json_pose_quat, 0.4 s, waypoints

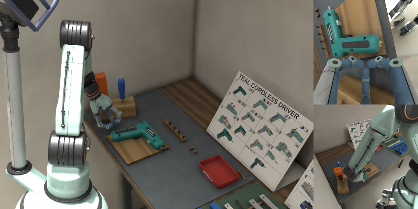R 333 147 53, 19 -46 -87, -32 81 -49, 9, tips 0 -13 133, 11 6 132, -11 6 132. Base. Camera -714 -932 1263, 63 50 -59, 63 -78 0
{"arm": {"position": [0.333, 0.147, 0.053], "rotation": [0.050, -0.181, 0.950, -0.251], "gripper": 0.009, "thumb": [0.000, -0.013, 0.133], "index": [0.011, 0.006, 0.132], "middle": [-0.011, 0.006, 0.132]}, "base": [0.000, 0.000, 0.000]}

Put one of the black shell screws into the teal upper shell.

{"arm": {"position": [0.337, 0.157, 0.002], "rotation": [0.052, -0.186, 0.949, -0.250], "index": [0.011, 0.006, 0.133], "middle": [-0.011, 0.007, 0.133]}, "base": [0.000, 0.000, 0.001]}
